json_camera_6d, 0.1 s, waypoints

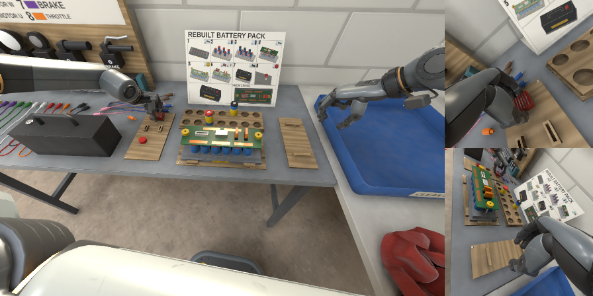R 318 -79 474, 0 62 78, -67 -58 46, 32, tips 16 22 123, 26 71 124, 6 71 124, -13 41 67. L -281 -143 703, 1 63 78, -5 78 -63, 31, tips 17 -22 123, 26 -70 125, 6 -70 124, -13 -40 66. Base. Head 9 52. Camera 496, 0 -62 -78
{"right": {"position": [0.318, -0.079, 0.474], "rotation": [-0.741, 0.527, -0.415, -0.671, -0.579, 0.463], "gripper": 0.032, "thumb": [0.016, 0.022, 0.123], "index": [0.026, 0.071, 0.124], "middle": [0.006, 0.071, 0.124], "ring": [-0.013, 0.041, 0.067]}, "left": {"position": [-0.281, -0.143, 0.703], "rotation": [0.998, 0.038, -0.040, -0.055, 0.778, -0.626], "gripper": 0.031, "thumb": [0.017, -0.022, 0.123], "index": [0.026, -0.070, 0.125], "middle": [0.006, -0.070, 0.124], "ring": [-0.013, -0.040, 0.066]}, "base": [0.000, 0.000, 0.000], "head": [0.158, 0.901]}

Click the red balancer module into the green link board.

{"right": {"position": [0.318, -0.079, 0.474], "rotation": [-0.743, 0.528, -0.412, -0.669, -0.576, 0.469], "gripper": 0.033, "thumb": [0.016, 0.022, 0.123], "index": [0.026, 0.071, 0.124], "middle": [0.006, 0.072, 0.124], "ring": [-0.013, 0.041, 0.066]}, "left": {"position": [-0.281, -0.148, 0.697], "rotation": [0.999, 0.038, -0.037, -0.053, 0.780, -0.624], "gripper": 0.015, "thumb": [0.021, -0.058, 0.110], "index": [0.025, -0.052, 0.119], "middle": [0.006, -0.053, 0.117], "ring": [-0.013, -0.040, 0.064]}, "base": [0.000, 0.000, 0.000], "head": [0.148, 0.898]}
